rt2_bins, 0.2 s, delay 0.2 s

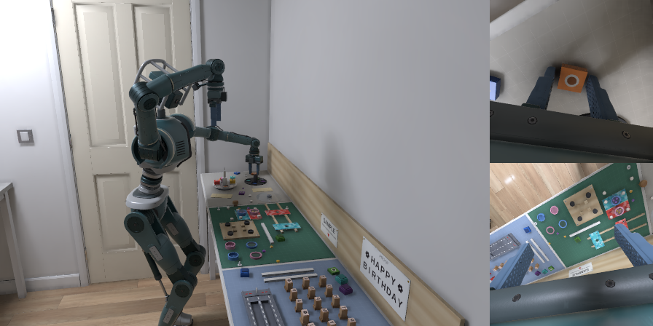R 332 -252 1313, 0 0 -100, 0 100 0, 110. L 440 633 816, 0 1 -100, 92 -40 -1, 43. Base. Camera 561 -1696 1551, -8 96 -27, 100 8 0

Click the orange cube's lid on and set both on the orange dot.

0 128 128 128 128 128 128 0 128 128 128 128 128 128 255 128 128 128
